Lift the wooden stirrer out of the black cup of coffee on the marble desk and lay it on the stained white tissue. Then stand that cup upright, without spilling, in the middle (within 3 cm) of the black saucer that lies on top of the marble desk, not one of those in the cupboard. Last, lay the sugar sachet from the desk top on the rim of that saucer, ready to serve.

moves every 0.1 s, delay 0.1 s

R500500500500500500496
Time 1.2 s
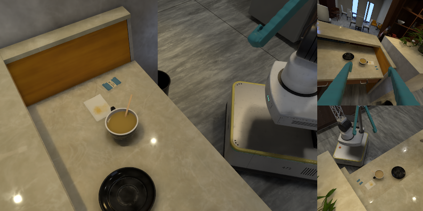C552 R546601407423562489469478592190e699522525

R498502500500499501500
R495504500500498502485
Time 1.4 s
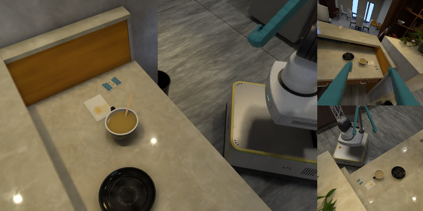C552 R546602407422562488468478592190e700522525

R489509499500497504500
R482514498501495506471
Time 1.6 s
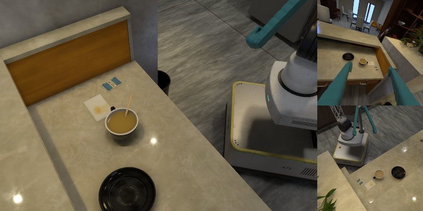C552 R544603407421560487467477592190e701522525

R477520498501493507500
R474522498501492507460
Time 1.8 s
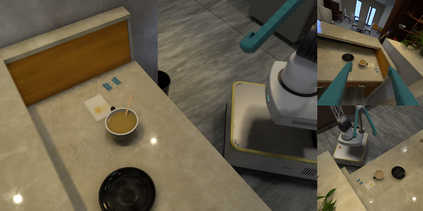C552 R541606406420558485465475590186e701522524

R472524497501491506464
R472525497501491505460
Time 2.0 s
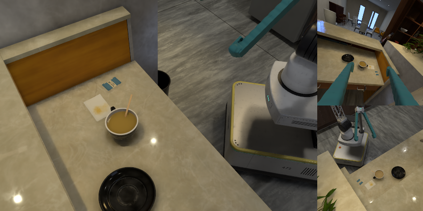C552 R535611406418554480461473588169e703521521

R473524497500491504467
R473524497500492502500
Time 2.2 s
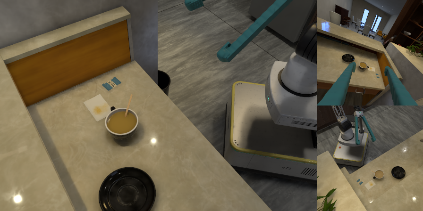C552 R527618404418551474454471584147e704520513

R474524498500492501471
R474523498500492500500
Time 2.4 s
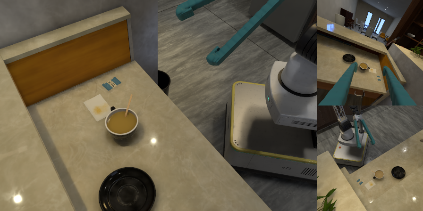C552 R522623404420551469449471581129e702519506

R475522498500492498475
R474522497500492497500
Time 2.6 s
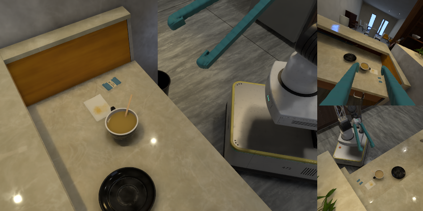C552 R517628403423552463444471578111e698518500

R474520498500492497478
R474520498500492496500
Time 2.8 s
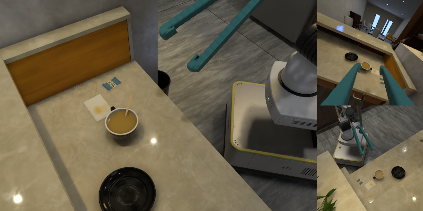C552 R511633402427554458438473574099e692516494

R473522498500491494475
R472524497500490493500
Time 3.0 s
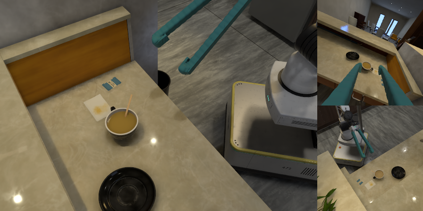C552 R505637401432557453432476569082e683515489

R472525497500489492477
R471525497499488492500
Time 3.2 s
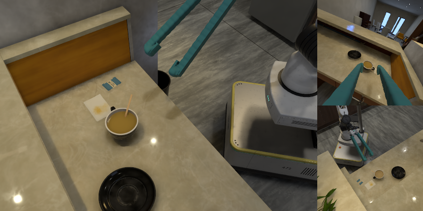C552 R500643401440561448425480563069e671515485

R471525497499487491477
R472525497500486491500
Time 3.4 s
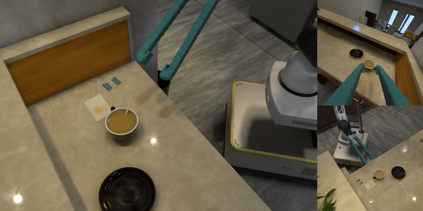C552 R495647400447563444420484558056e664515483

R474524498500486491484
R476521498500487491500
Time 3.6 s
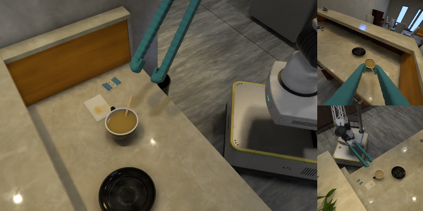C552 R489652400458567439413490549044e648517481

R479519498501488492491
R484514498501491494500
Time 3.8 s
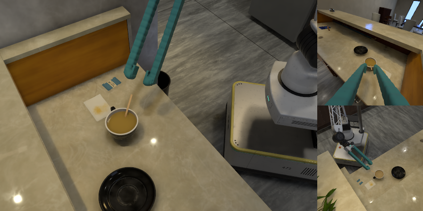C552 R484656399469570436409496540034e633520480

R490509499500494497500
R496503499500497499500
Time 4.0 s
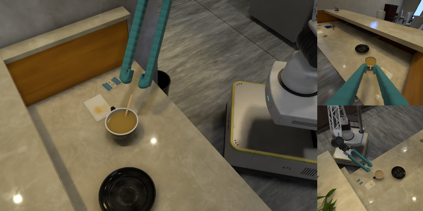C552 R481660399477572435406500534032e619524480

R498502500
hold
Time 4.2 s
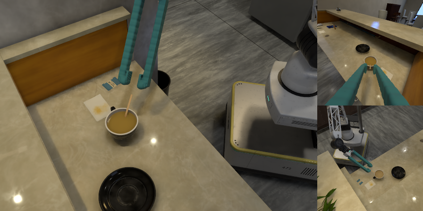C552 R481660398478572435406500533032e618524479

hold
hold
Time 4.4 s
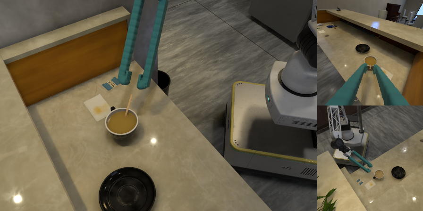C552 R481660399477572435406500533032e618524479

R500502498
R498505495500500500495
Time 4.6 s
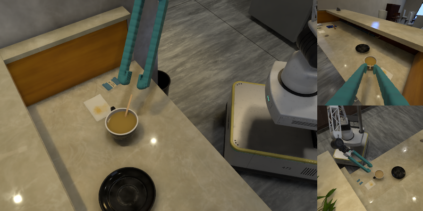C552 R481660399477572435406500533032e618524480

R496510490
R495515487500500500491
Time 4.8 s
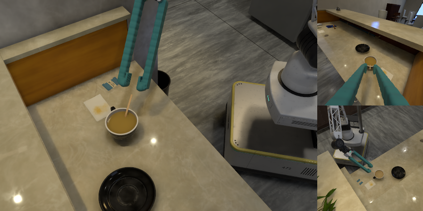C552 R480662397477572435406500533032e617524479

R494518484
R494517485499500500491
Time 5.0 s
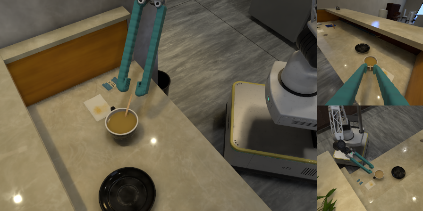C552 R479665394477572435406500533029e615525478

R496512489
R498507493
